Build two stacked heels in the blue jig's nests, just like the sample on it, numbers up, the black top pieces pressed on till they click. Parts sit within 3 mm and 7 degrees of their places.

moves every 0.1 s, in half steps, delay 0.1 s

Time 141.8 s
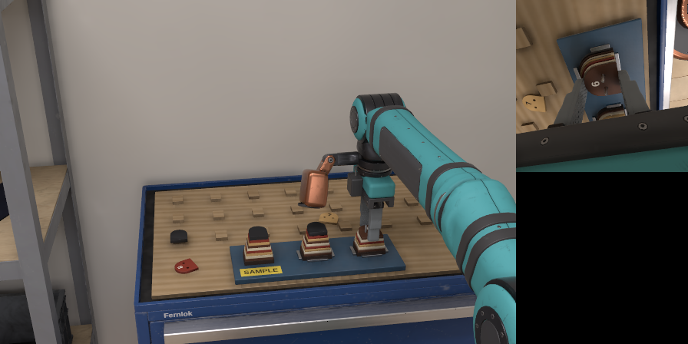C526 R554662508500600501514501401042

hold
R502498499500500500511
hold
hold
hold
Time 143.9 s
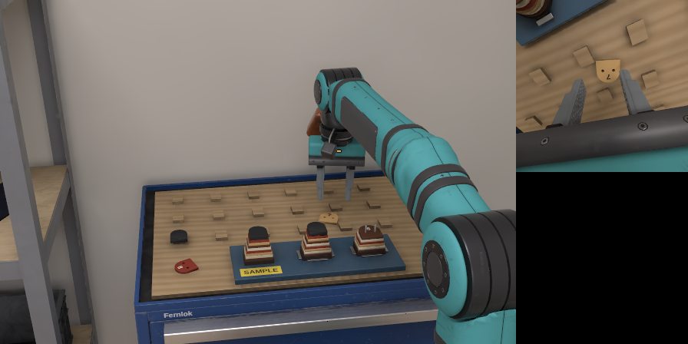C526 R539661540500600500401500511045

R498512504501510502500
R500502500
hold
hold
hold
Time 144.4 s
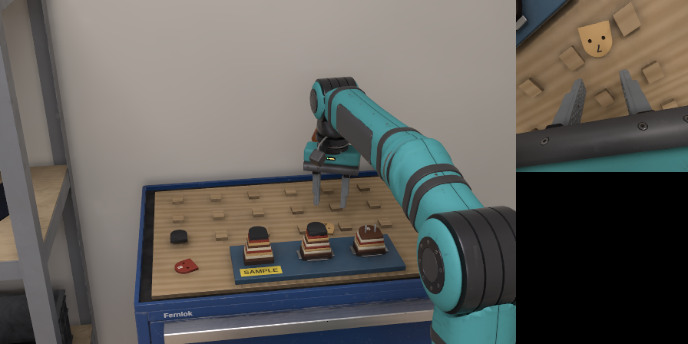C526 R538665542499600500402499522045

R501498494500486500500
R500498490500468500500
R497498482502438499500
R495496476502412499508
R493496470500392500500
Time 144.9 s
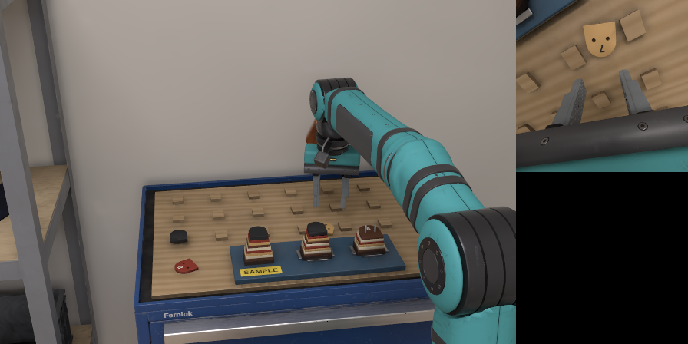C526 R538666540500600500400500499045

R493496470500382500500
R492498469500378500500
R492498469500378500500
R493496470500384500500
R494496472500396500500
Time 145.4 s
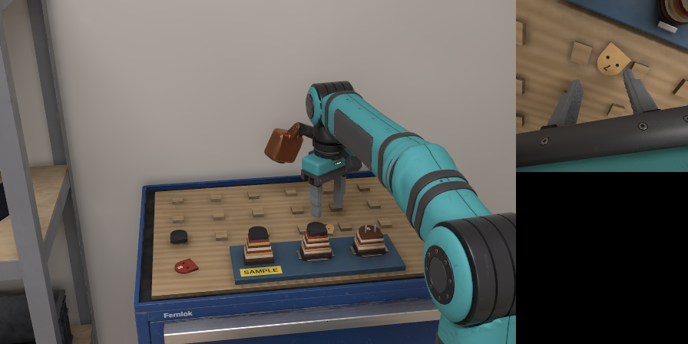C526 R536665535500600501430501429053

R497498480500422500500
R499498486500450500500
R500498493498476501500
hold
hold
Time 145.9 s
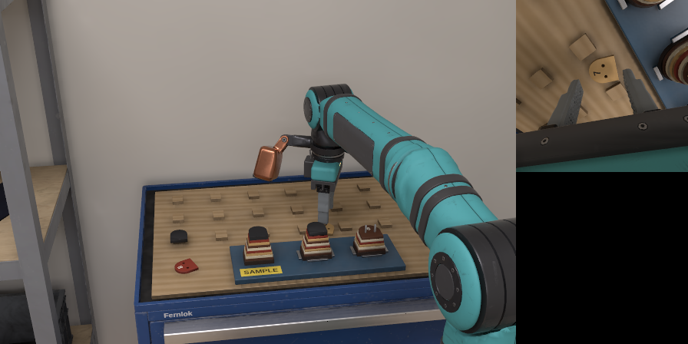C526 R535665531500600501477501403053

R502498499500500500500
hold
hold
R500520497
R500540497
R500548497
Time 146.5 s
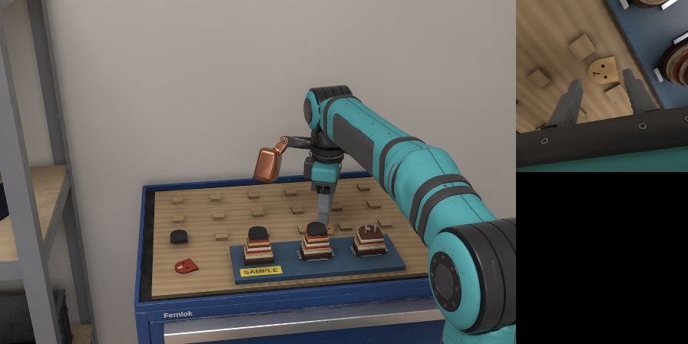C526 R535667531500600500478500402053

R502540496
R502522496
R502510496500500500460
R502502499500500500460
R502498499500500500460
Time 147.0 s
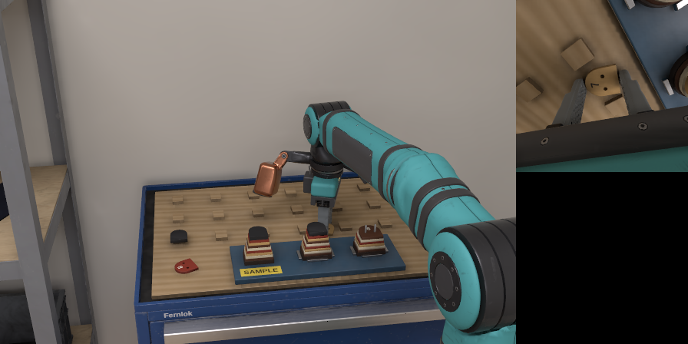C526 R535674531500600500478500402040

R502498499500500500490
R500496497500500500490
R500482497500500500490
R504460495500498500500
R514424482500492500500
R530398463500484500500
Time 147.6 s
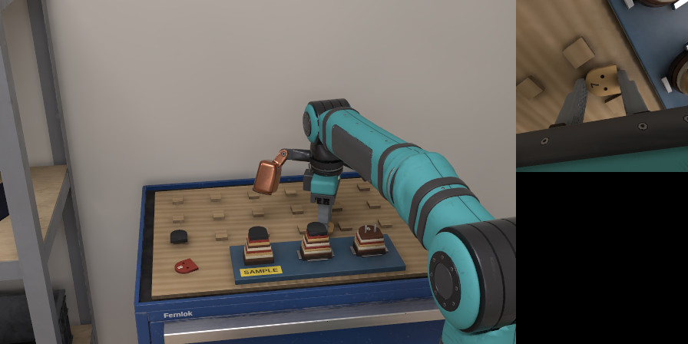C526 R535672531500600500478500402040

R553396433500472500500
R572414409500462500500
R582446399500458500500
R579474401499460498500
R559500426499468498500
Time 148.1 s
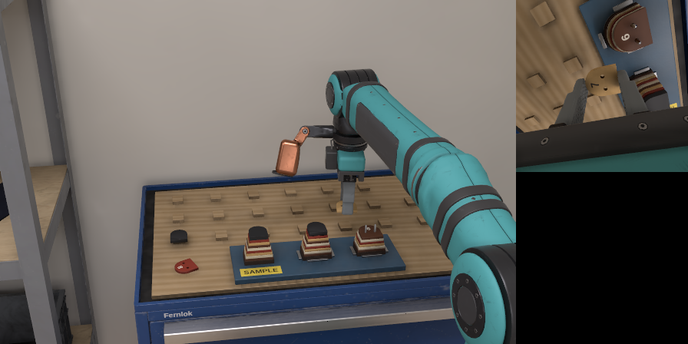C526 R546654518500600501499501400040

R539514451499480498500
R518514477
R507508490
hold
hold
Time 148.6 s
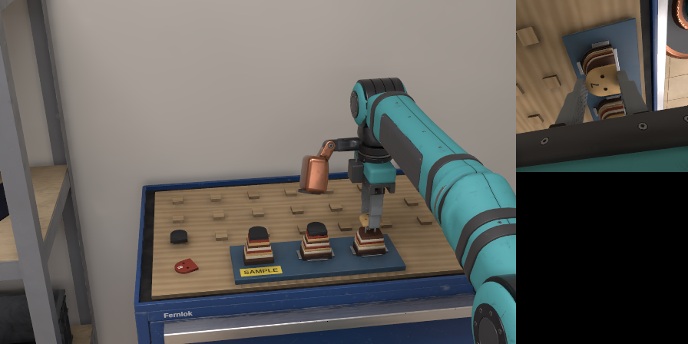C526 R554655508500600500514500401040

hold
R502502499
R502506499
R502510499500498500500
R500512497
R500516497
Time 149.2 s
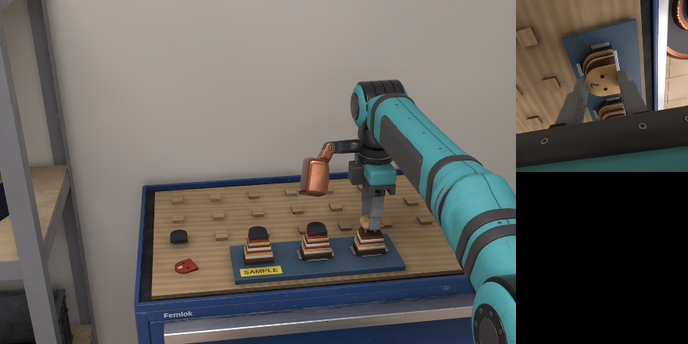C526 R554656508500600500514500401040

R500520497
R500518497
R500512497
hold
hold
